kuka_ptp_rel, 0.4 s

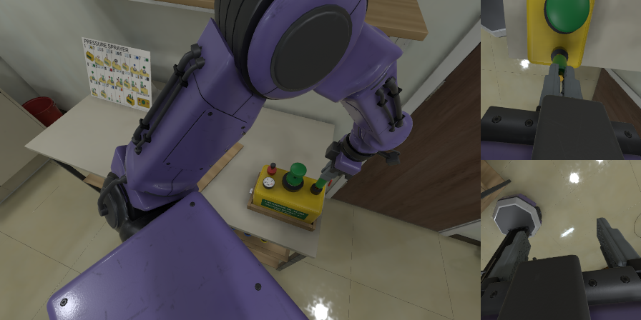R joints 153 6 -54 79 48 -96 -26, 416 -569 465, 0 0 -100, 0 -100 0, 94. L joints 148 -15 18 100 13 -60 155, 470 95 260, -5 13 -99, 91 41 1, 8. Torso joints 823. Base. Head 48 56. Camera 97 53 747, 37 42 -83, 74 -67 0

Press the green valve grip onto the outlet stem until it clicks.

R: PTP_REL {A1 0.05, A2 -0.01, A3 -0.03, A4 0.06, A5 -0.01, A6 0.02, A7 -0.05}
L: PTP_REL {A1 0.19, A2 -0.07, A3 0.07, A4 0.22, A5 -0.03, A6 0.22, A7 0.03}
L: GRIP(30.4)
